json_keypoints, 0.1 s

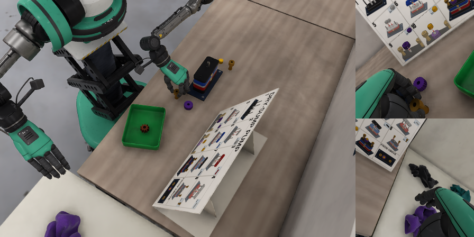R 462 -480 208, 0 0 -100, 100 0 0, 96, tips 15 -12 123, 21 106 124, 4 106 125, -13 107 122, -28 104 102. L 493 7 42, 6 2 -100, -98 -20 -7, 17, tips 15 -29 124, 21 -60 126, 3 -61 125, -12 -54 122, -28 -56 109. Base. Camera 953 -508 997, -34 39 -86, 74 67 1
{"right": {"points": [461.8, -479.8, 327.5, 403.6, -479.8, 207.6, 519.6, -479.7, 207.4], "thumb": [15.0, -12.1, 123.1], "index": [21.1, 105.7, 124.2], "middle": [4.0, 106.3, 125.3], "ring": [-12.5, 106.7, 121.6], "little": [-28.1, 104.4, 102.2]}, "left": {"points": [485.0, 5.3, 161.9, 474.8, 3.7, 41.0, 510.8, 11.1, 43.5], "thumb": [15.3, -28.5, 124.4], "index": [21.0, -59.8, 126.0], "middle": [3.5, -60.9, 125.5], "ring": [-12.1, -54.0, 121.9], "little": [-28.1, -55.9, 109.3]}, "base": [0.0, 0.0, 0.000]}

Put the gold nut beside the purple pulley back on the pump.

{"right": {"points": [461.9, -479.8, 327.5, 403.7, -479.8, 207.5, 519.7, -479.7, 207.4], "thumb": [14.9, -12.0, 123.1]}, "left": {"points": [487.3, 8.5, 191.8, 484.3, 8.4, 71.3, 506.0, 12.8, 72.8], "thumb": [16.3, -40.6, 121.2], "index": [20.3, -51.7, 122.8], "middle": [3.9, -56.2, 123.9], "ring": [-12.1, -53.9, 122.0], "little": [-28.0, -55.8, 109.4]}}
